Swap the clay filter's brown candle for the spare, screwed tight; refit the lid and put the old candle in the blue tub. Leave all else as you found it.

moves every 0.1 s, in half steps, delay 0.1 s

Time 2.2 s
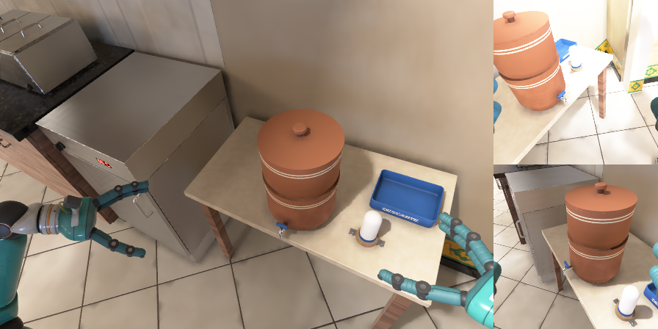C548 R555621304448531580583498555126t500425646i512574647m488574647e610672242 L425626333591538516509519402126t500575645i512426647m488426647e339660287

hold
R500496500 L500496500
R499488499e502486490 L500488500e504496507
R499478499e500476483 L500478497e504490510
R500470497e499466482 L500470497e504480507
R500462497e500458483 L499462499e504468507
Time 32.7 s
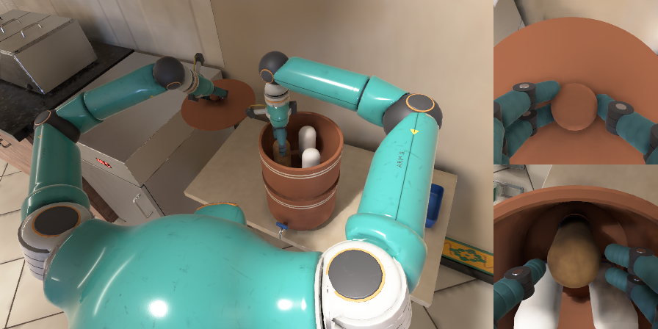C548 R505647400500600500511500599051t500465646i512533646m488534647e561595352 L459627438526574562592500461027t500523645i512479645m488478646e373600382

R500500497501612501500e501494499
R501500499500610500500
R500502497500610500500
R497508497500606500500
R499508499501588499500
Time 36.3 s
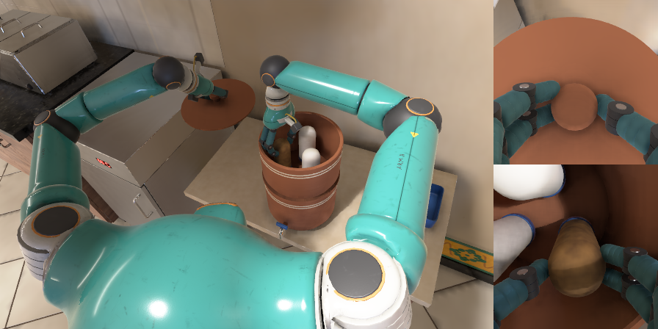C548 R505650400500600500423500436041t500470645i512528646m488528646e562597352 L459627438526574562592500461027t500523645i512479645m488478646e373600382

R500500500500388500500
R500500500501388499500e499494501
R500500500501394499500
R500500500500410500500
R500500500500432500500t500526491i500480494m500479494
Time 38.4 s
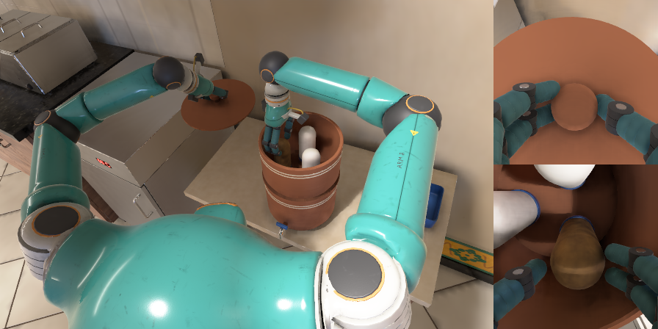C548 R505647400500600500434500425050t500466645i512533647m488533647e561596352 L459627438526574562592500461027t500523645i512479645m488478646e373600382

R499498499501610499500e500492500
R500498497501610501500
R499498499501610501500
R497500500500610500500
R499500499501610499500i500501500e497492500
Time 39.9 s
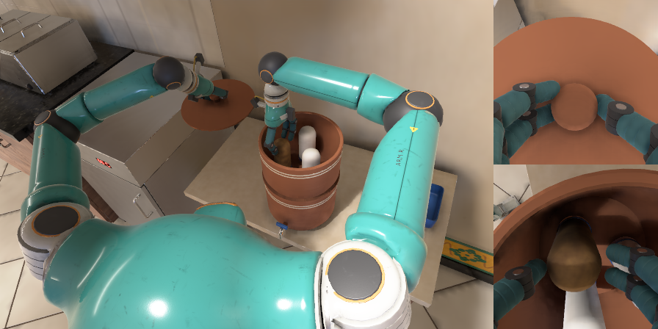C548 R504647400500600500568500574051t500466645i512534647m488533647e561594352 L459627438526574562592500461027t500523645i512479645m488478646e373600382

R500508497500606500500
R500510497500590500500e501498499
R500508500500568500500t500504500i500496500m500496500
R500504500503536500500t500505500i500495500m500495500
R500504497t500505500i500495500m500495500
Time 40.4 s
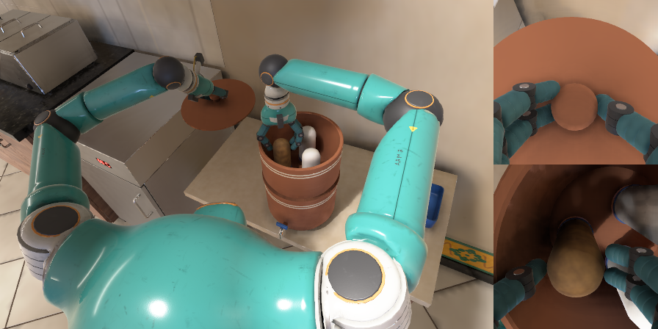C548 R504649400500600500600500501048t500467646i512532647m488532647e561593352 L459627438526574562592500461027t500523645i512479645m488478646e373600382

R500502497500502500500t500499500i500495500m500499500
R501504499t500501500i500499500
Rt500514497i500491498m500490498
Rt500527491i500482495m500480494
Rt500536485i500474492m500473491
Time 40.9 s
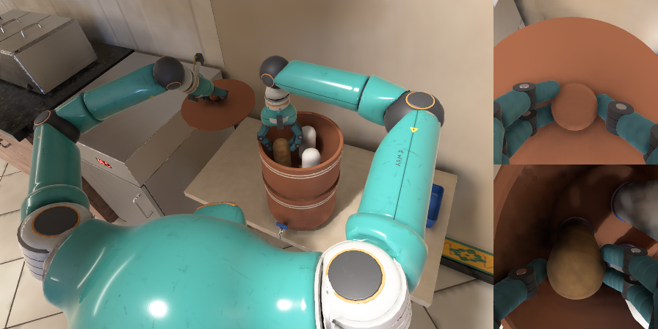C548 R504650400500600500600500499043t500469646i512528646m488530647e561594352 L459627438526574562592500461027t500523645i512479645m488478646e373600382

Rt500534485i500475491
R501500499500494500500t500534485i500474491m500472491
R500500500500472500500
R500500500500446500500
R499500501500418500500
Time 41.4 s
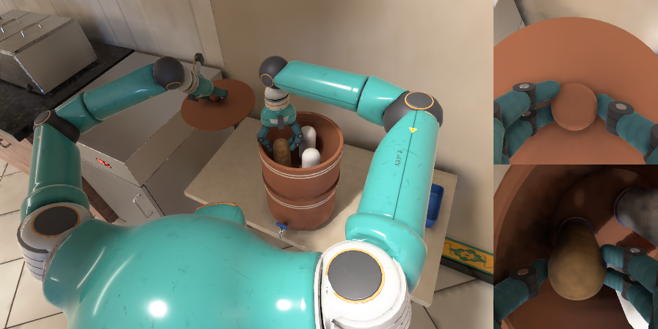C548 R504650400500600500599500514041t500471645i512528646m488529646e561594352 L459627438526574562592500461027t500523645i512479645m488478646e373600382

R499500501500396500500
R499500499500386500500e500498500
R499500499500384500500
R497500500499384501500
R499500499499384501500
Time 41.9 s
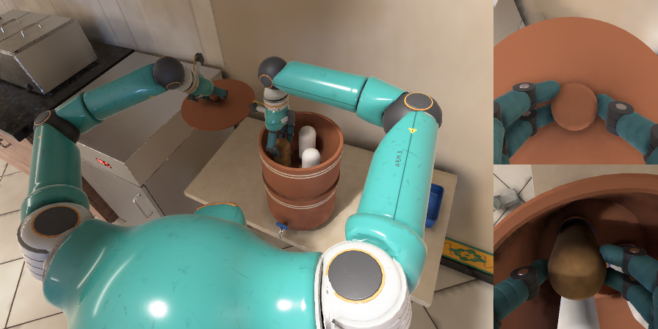C548 R504650400500600500541500591041t500471645i512528646m488529646e561594352 L459627438526574562592500461027t500523645i512479645m488478646e373600382

R499500499500384500500
R499500499500384500500e500498500
R499498499499384501500
R499498499499384501500
R499500499499386499500
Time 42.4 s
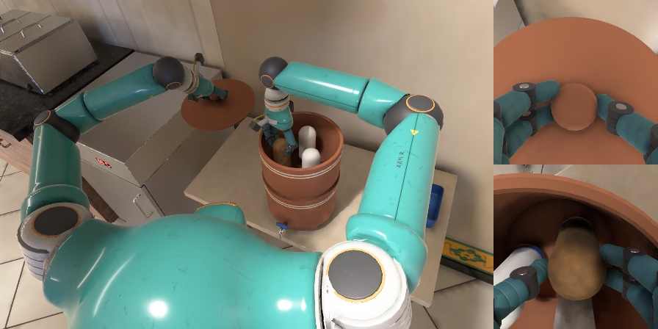C548 R504650399500600500437500578041t500470645i512528646m488529646e562595352 L459627438526574562592500461027t500523645i512479645m488478646e373600382

R499500499499386499500
R499500499497384500500e499498501
R497500497499382499500
R499498499500384497500
R499496499500386497500
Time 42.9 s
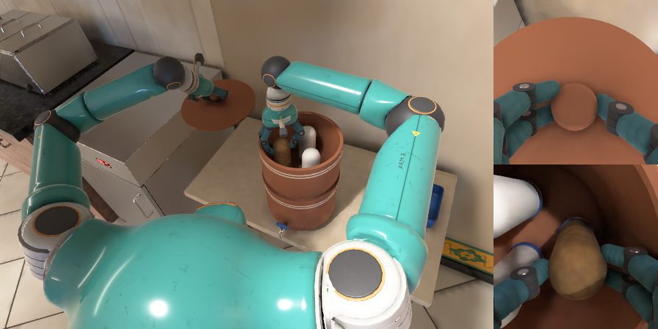C548 R505650399499600500402499481041t500471645i512528646m488529647e562596351 L459627438526574562592500461027t500523645i512479645m488478646e373600382

R499492499500404497500
R499490499500430497500
R500492500501462499500
R501496499500488500500
hold
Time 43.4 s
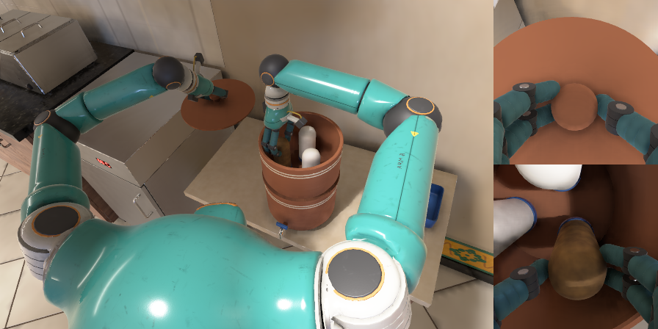C548 R505649399500600500434500425041t500471645i512528646m488529647e562597352 L459627438526574562592500461027t500523645i512479645m488478646e373600382

hold
R499484499500510500500e499484499
R499468499500522500500
R501448499501534499500
R500436497501542499500
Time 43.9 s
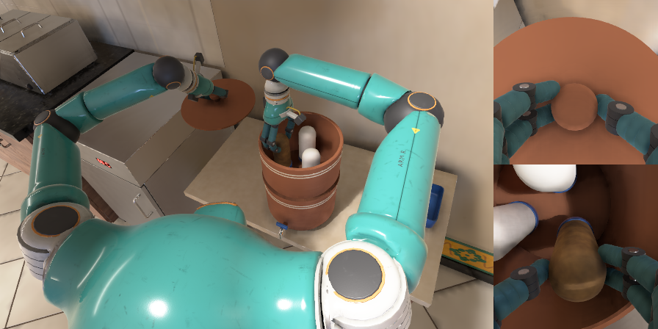C548 R505644399500600500426500432040t500471645i512527646m488530647e562594352 L459627438526574562592500461027t500523645i512479645m488478646e373600382

R499422499500550500500
R500414500500556500500
R501410499501560499500e487444495
R503412497501560499500e488426490
R506418497500560500500e489432486
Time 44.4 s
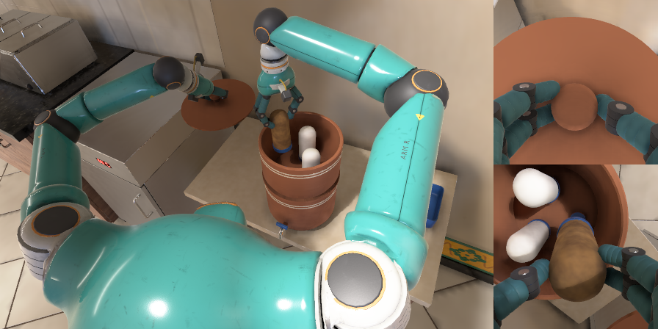C548 R505622399500600500403500477040t500471645i512527646m488530647e559582351 L459627438526574562592500461027t500523645i512479645m488478646e373600382

R511426495501560501500e493438481
R526444492507560502500e515444469
R540470490513562502500e535466464
R553492486514562503500e552488459
R563498485518562505500e561494451
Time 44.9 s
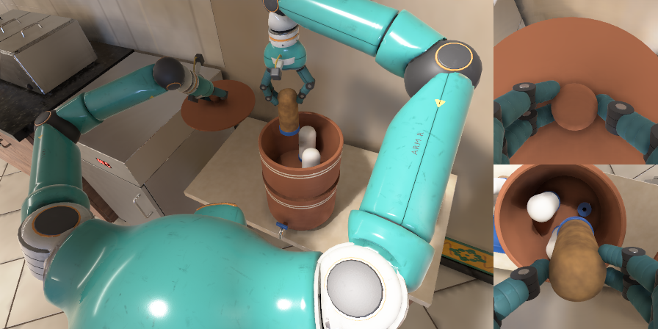C548 R512608398500600506406498535040t500471645i512527646m488530647e562567345 L459628438526574562592500461027t500523645i512479645m488478646e373600382

R568510482518562508500e565502446
R568510482517562509500e562506444
R567510483518562510500e559514444
R567508483518560513500
R568510482517560515500i500476492m500471490
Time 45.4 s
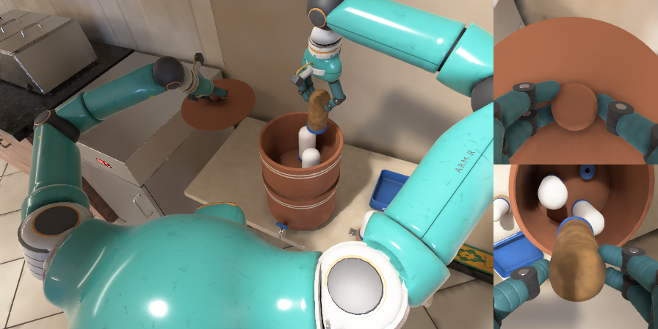C548 R530610395500597523443481580040t500471645i512527646m488530647e579568330 L459627438526574562592500461027t500523645i512479645m488478646e373600382

R568510482518560516500
R567512483518560519500
R564514483518558522500
R560518485518558522500
R560522485518558524500
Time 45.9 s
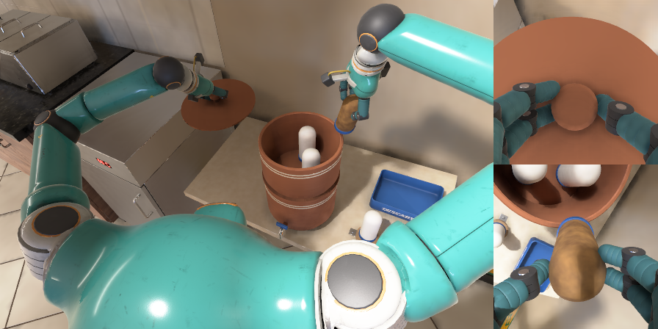C548 R549614391500592538499462592040t500471645i512527646m488530647e592572312 L459627438526574562592500461027t500523645i512479645m488478646e373600382

R557524484518556527500
R554528484519554529500
R557538484521550527500
R561548483522544526500
R564560483522538526500
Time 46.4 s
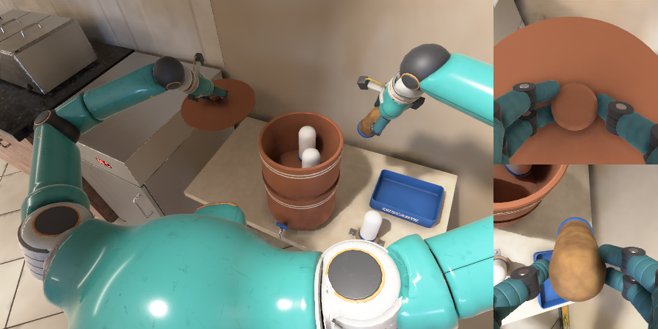C548 R566623388501584554554454571040t500471645i512527646m488530647e599576292 L459627438526574562592500461027t500523645i512479645m488478646e373600382

R564572480523532525500
R560582482525530523500
R553586483525528523500
R543582487522522523500
R537576487521520522500
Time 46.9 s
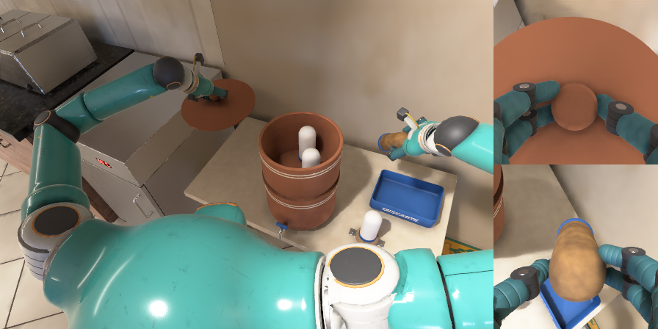C548 R582645385501571571581458541040t500471645i512527646m488530647e600579276 L459627438526574562592500461027t500523645i512479645m488478646e373600382

R533568488519518520500
R527558491517514517500
R526552492514512514500
R523546492512512516500
R519538493511510514500e506538494 Le500498500
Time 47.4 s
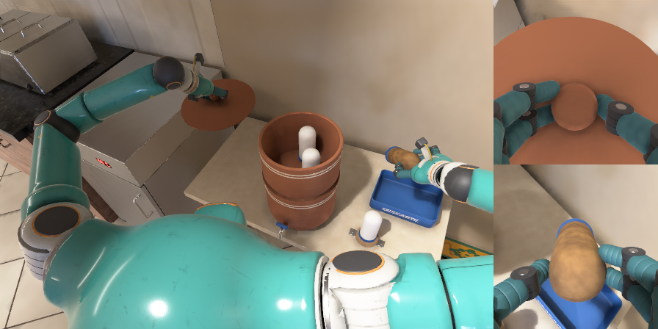C548 R591662382501560580592468523040t500471645i512527646m488530647e602585275 L459627438526574562592500461027t500523645i512479645m488478646e373600382

R513528496510508510500e507540490
R511526497508506509500e507546485
R513522496507506507500e505550479
R514530492507506507500t500533487m500470489e503552480
R514516498508506506500e501546477
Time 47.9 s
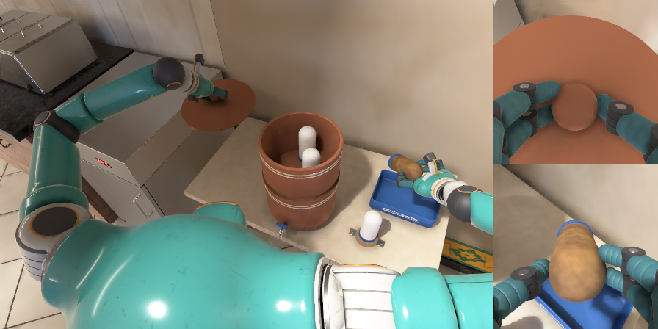C548 R594671381500555584596476515040t500471645i512527646m488530647e603596272 L459628438526574562592500461027t500523645i512479645m488479646e373600382

R513520496507506507500
R517530498511508512500
R528560492516512520500
R537574490519514523500
R536566488518512522500
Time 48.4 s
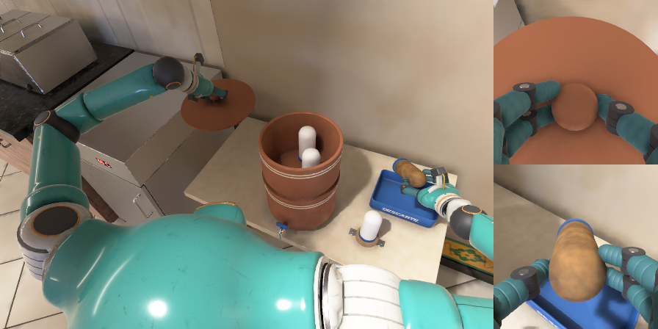C548 R600683380501546589599488505040t500471645i512527646m488530647e602616264 L459628438526574562592500461027t500523645i512479645m488479646e373600382

R526548492514508517500
R516532493510506510500
R507518496506504506500
hold
R500498500
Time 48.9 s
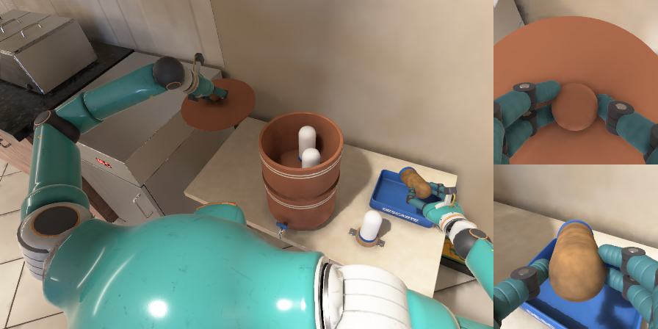C548 R606693379501538592600500499040t500471645i512527646m488530647e594639258 L459627438526574562592500461027t500523645i512479645m488479646e373600382

hold
hold
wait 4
R500514500
R501534501
R503552500
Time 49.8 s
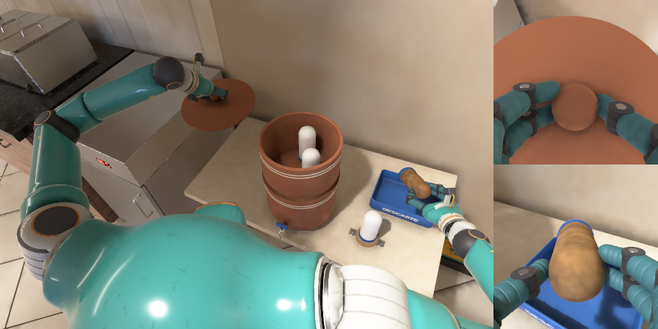C548 R606695379501538592600500499040t500471645i512527646m488530647e593640258 L459627438526574562592500461027t500523645i512479645m488479646e373600382

R504560499e478542515
R503556497e483534517
R503544497
R501534499
R501526499
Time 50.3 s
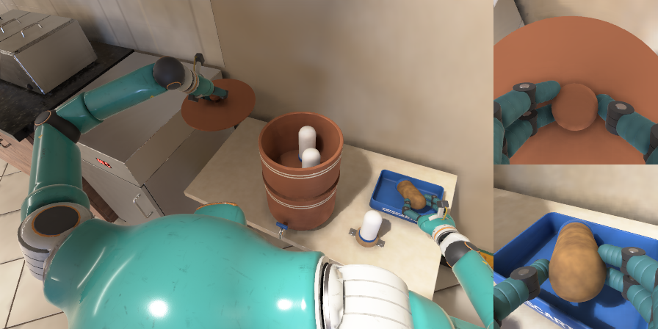C548 R607710379501538593600500499040t500471645i512527646m488530647e588650262 L459627438526574562592500461027t500523645i512479645m488479646e373600382

R501522499
R500518500500498500500t500525491i500481494m500477492
R500510500t500509498i500494498m500492498
R499506499t500499500i500501500m500501500
Rt500498500i500502500m500502500
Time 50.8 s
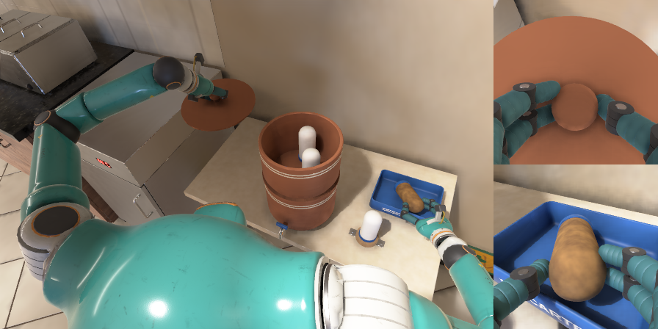C548 R607715379500538593600500500042t500470645i512527646m488531647e586654265 L459627438526574562592500461027t500523645i512479645m488479646e373600382

R501502499t500497500i500503500m500503500
Rt500497500i500504500m500503500
R499500499t500492500i500510500m500508500
Rm500506500
hold
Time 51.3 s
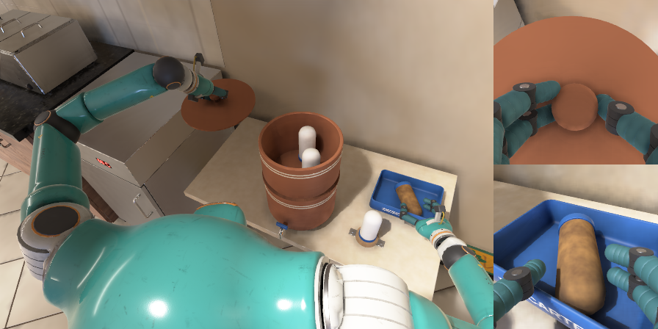C548 R607715379500538593600500500055t500463645i512535646m488537647e585654265 L459627438526574562592500461027t500523645i512479645m488479646e373600382

hold
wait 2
R501500499
hold
hold
R500488497497496491500
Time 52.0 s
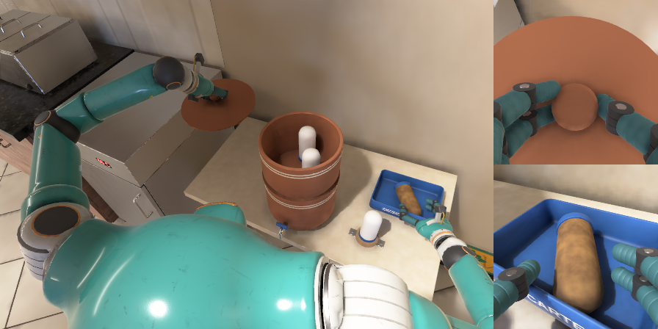C548 R607715379500538592600500500061t500460645i512539646m488539647e585654265 L459627438526574562592500461027t500523645i512479645m488479646e373600382

R500476497493492481500
R499466496489488471500
R500456494487482463500
R500446494483476456500
R496440496480472450500
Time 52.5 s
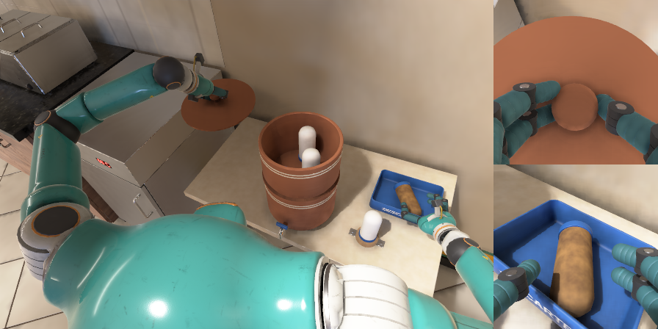C548 R607708378501545589597479510062t500460645i512539646m488539647e592644263 L459627438526574562592500461027t500523645i512479645m488479646e373600382

R492440494479468449500
R487446493477466450500
R486454491480468456500
R485460490483468461500
R483468491482470467500
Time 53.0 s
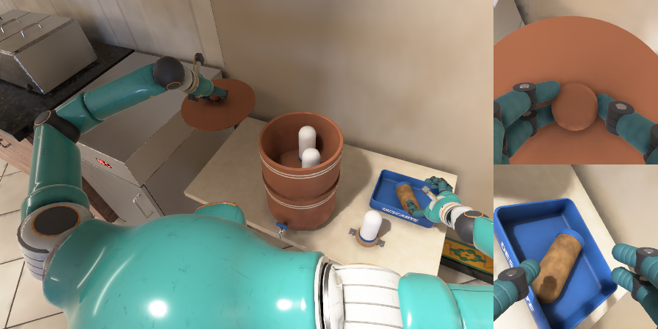C548 R604694377501561580571443542062t500460645i512539646m488539647e603612272 L459627438526574562592500461027t500523645i512479645m488479646e373600382

R487478493484476474500e501434533
R490486493485480478500
R489488494486480480500
R489488494486480480500
R487486493484478480500e494458528
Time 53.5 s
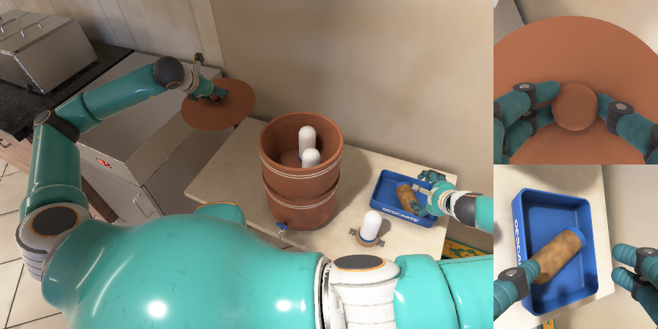C548 R601688375500571570543436564062t500460645i512539646m488539647e603594280 L459627438526574562592500461027t500523645i512479645m488479646e373600382

R486486494484476480500e494460525
R483486494484474480500e494464522
R485490493484474480500e494470520
R480482494482468478500e494470517
R473484492479460475500e492472524
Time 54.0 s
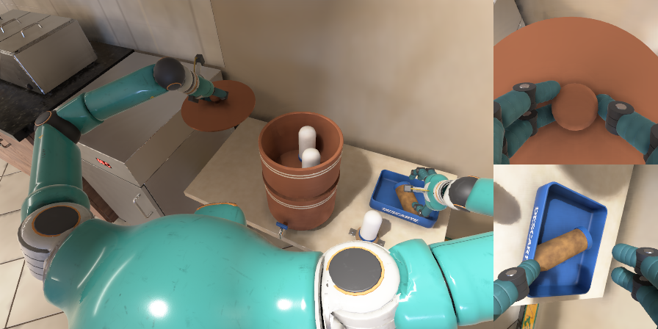C548 R597684374501580560515441579062t500460645i512539646m488539647e602584286 L459628438526574562592500461027t500523645i512479645m488479646e373600382

R469486491475456474500e494482517
R465480492472448471500e495494513
R458482488468442472500e498498516
R458482488469438477500
R456482489469436479500
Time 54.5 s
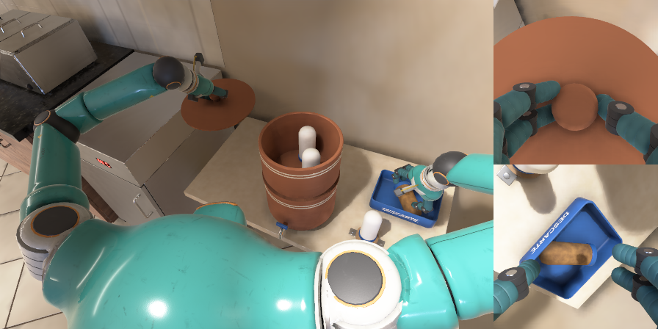C548 R588680371501592539464464586062t500460645i512539646m488539647e600580291 L459627438526574562592500461027t500523645i512479645m488479646e373600382

R458480490469436482500
R459484489468436486500
R463490491469434491500
R463498491472436494500
R459508489480440497500e486496544
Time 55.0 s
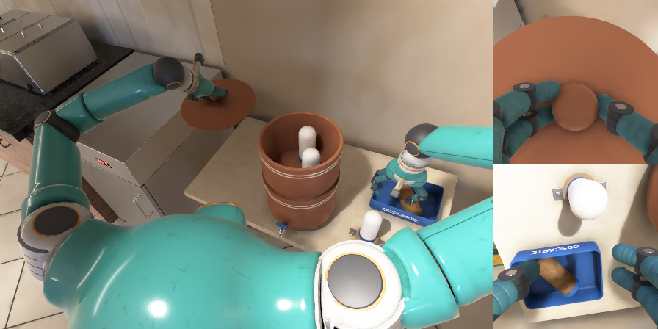C548 R576676367500599510416494553062t500460645i512539646m488539647e597578302 L459627438526574562592500461027t500523645i512479645m488479646e373600382

R456518486489446500500e488500536
R464524485494456500500e494504522
R473528487499466501500e495510518
R482520492501476501500
R489516494500486500500
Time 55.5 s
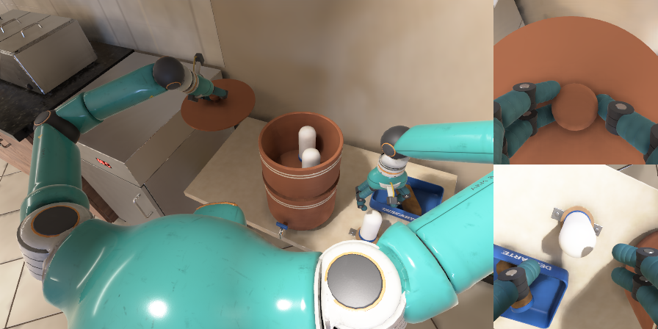C548 R566681364500600500400500510062t500460645i512539646m488539647e594578311 L459627438526574562592500461027t500523645i512479645m488479646e373600382

R494508497500494500500
hold
hold
R501500499t500501501i500499501m500499500
R503514500t500503500i500498500m500497499
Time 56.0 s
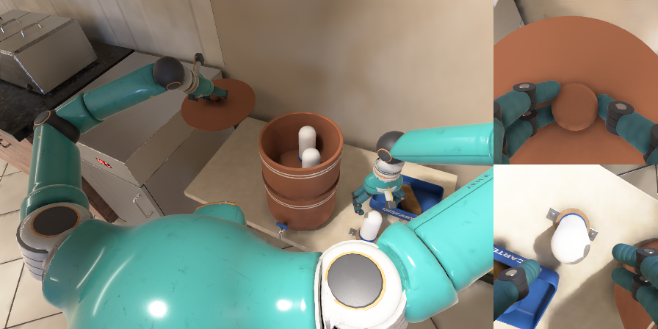C548 R565683363500600500400500503062t500460645i512539646m488539647e594579312 L459627438526574562592500461027t500523645i512479645m488479646e373600382

R506528503t500512499i500491500m500491499
R506540503t500504500i500497500m500497500
R504544502t500498500i500500501 Lt500469486i500526488m500521492
R501542499i500502500m500502500
R501536499
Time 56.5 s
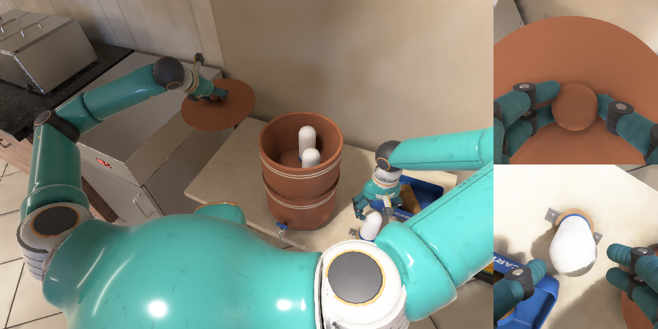C548 R566693364500600499400500503053t500465645i512535647m488535646e594584316 L459627438526574562592500461027t500523645i512479645m488479646e373600382

R500530500m500501500
R499522499t500504500i500496500m500496500
R499510499t500511500i500489500m500489500
R501504499t500508499i500494499m500494499
Rt500517495i500488497m500488497
